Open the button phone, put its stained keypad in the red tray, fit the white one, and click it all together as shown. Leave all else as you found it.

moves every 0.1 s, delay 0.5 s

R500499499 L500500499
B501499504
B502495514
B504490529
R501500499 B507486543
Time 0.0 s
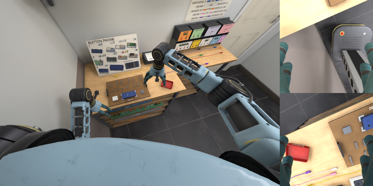C559 R525623345500600500401500512112t519434631i519566631m481566631r481434631e579574291 L434646300500600500599500488112t519566631i519434631m481434631r481566631e439615228

B510482556
B511478565
B512476573
B514475577
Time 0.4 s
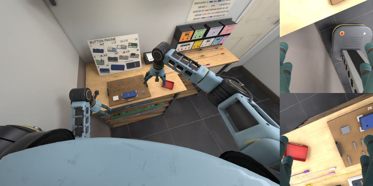C559 R525623345500600500401500512112t519434631i519566631m481566631r481434631e580574290 L435646301500600500599500488112t519566631i519434631m481434631r481566631e439615229

B514475579
B513475577
B512477572
B511479564
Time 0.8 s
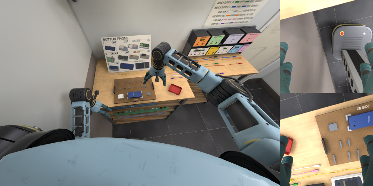C559 R525623345500600500401500512112t519434631i519566631m481566631r481434631e580574289 L434646301500600500599500488112t519566631i519434631m481434631r481566631e438615229

B509482553
B507486540
B505491526
B502496512
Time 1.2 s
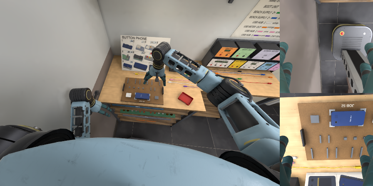C559 R525623345500600500401500512112t519434631i519566631m481566631r481434631e579574289 L434646300500600500599500488112t519566631i519434631m481434631r481566631e438615229

hold
hold
hold
hold
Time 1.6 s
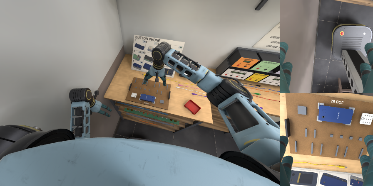C559 R524623345500600500401500512112t519434631i519566631m481566631r481434631e579574290 L434646300500600500599500488112t519566631i519434631m481434631r481566631e438615228

L501499500
hold
hold
hold
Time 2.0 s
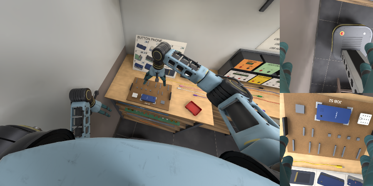C559 R525623345500600500401500512112t519434631i519566631m481566631r481434631e579574291 L434646300500600500599500488112t519566631i519434631m481434631r481566631e440615228

R500500498500496500500t500506500i500494500m500494500r500506500
R500501497500492500500t500512500i500488500m500488500r500512500
R500501495500486500500t500512500
R500502494500482500500t500511500i500489500m500489500r500511500
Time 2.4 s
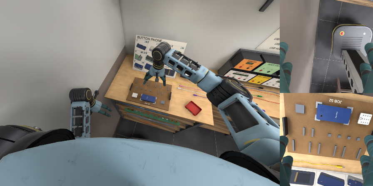C559 R525623345500600500401500512112t519434631i519566631m481566631r481434631e579574291 L434646300500600500599500488112t519566631i519434631m481434631r481566631e439615228

R501502493500479500500t500511500i500489500m500489500r500511500
R501502493500478500500t500511500i500489500m500489500r500511500
R501502493500477500500t500511500i500489500m500489500r500511500
R500502493500477500500t500502500i500496500m500496500r500504500
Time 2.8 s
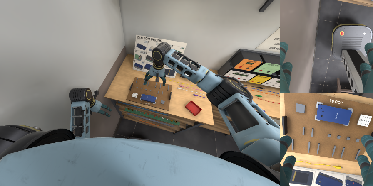C559 R525623344500600500400500507100t519442632i519559632m481559632r481441632e579574291 L434646301500600500599500488112t519566631i519434631m481434631r481566631e439615228

R500503493500477500500t500514499i500478498m500478498r500522498
R500502493500477500500t500502500i500496500m500496500r500504500
R500502493500477500500t500513499i500482498m500482498r500518498
R500502493500477500500t500496500i500506500m500506500r500494500
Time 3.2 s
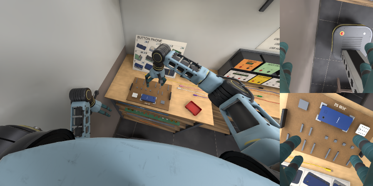C559 R525624343500600500401500484075t519455631i519546632m481546632r481454632e580574291 L434646301500600500599500488112t519566631i519434631m481434631r481566631e439615228

R500503492500477500500
R500503492500477500500
R501502492500477500500
R501502493500477500500
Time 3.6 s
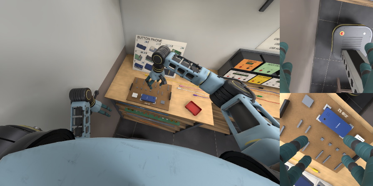C559 R525625341500600500409500460053t519464631i519534631m481534631r481466631e582574290 L434646301500600500599500488112t519566631i519434631m481434631r481566631e439615228

R500502493500476500500
R500503493500476500500
R500503493500477500500
R500502493500477500500
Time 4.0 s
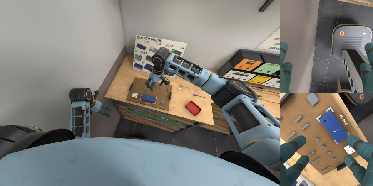C559 R525626339500600500422500438060t519461631i519538631m481538631r481462631e583574290 L434646301500600500599500488112t519566631i519434631m481434631r481566631e439615228

R500502493500477500500
R500502493500478500500
R500502494500482500500
R500501495500486500500
